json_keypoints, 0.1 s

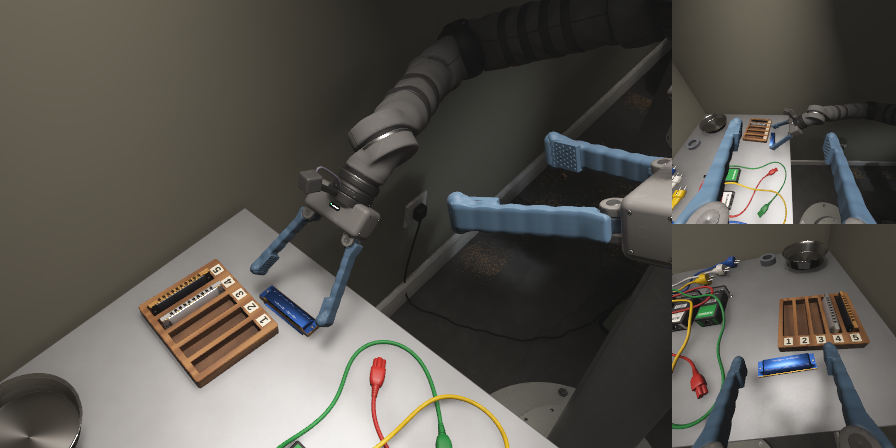R 612 -13 49, 56 52 -64, 68 -73 0, 118. L 404 144 415, 60 -67 -44, -78 -61 -13, 124. Camera 581 521 805, -4 -66 -75, -100 7 -1
{"right": {"points": [544.8, -75.9, 126.4, 565.1, 37.2, 49.3, 659.2, -63.6, 49.4]}, "left": {"points": [332.4, 224.2, 468.3, 348.2, 100.0, 405.9, 460.4, 188.2, 424.7]}}

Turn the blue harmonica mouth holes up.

{"right": {"points": [544.9, -75.9, 110.9, 566.0, 36.3, 33.8, 658.4, -62.6, 33.9]}}
